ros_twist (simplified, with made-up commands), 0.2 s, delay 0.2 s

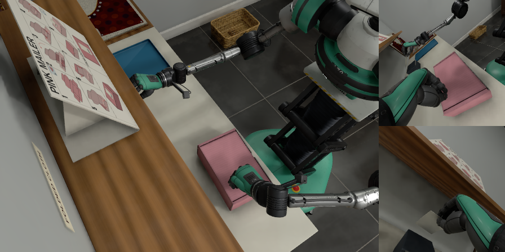R 723 -352 981, 87 -2 -50, 50 0 87, 0, tips 15 42 123, 21 53 125, 4 53 125, -12 48 121, -28 50 109. L 547 106 944, -3 -7 -100, 8 99 -7, 0, tips 15 -40 124, 21 -52 126, 4 -51 125, -13 -51 122, -27 -53 109. Base. Camera 893 297 1884, -28 -43 -86, -84 54 1

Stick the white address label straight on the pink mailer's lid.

right_twist: {linear: {x: -0.178, y: 0.207, z: -0.005}, angular: {x: 0.01, y: 0.00, z: -0.04}}
right_gripper: {position: 0.000}
right_thumb: {thumb_x: 0.000, thumb_y: 0.000, thumb_z: 0.000}
right_index: {index_x: 0.000, index_y: 0.000, index_z: 0.000}
right_middle: {middle_x: 0.000, middle_y: 0.000, middle_z: 0.000}
right_ring: {ring_x: 0.000, ring_y: 0.000, ring_z: 0.000}
right_little: {little_x: 0.000, little_y: 0.000, little_z: 0.000}
left_twist: {linear: {x: 0.001, y: -0.003, z: 0.000}, angular: {x: 0.00, y: 0.00, z: 0.00}}
left_gripper: {position: 0.000}
left_thumb: {thumb_x: 0.000, thumb_y: 0.000, thumb_z: 0.000}
left_index: {index_x: 0.000, index_y: 0.000, index_z: 0.000}
left_middle: {middle_x: 0.000, middle_y: 0.000, middle_z: 0.000}
left_ring: {ring_x: 0.000, ring_y: 0.000, ring_z: 0.000}
left_little: {little_x: 0.000, little_y: 0.000, little_z: 0.000}
cmd_vel: {linear: {x: 0.000, y: 0.000}, angular: {z: 0.00}}
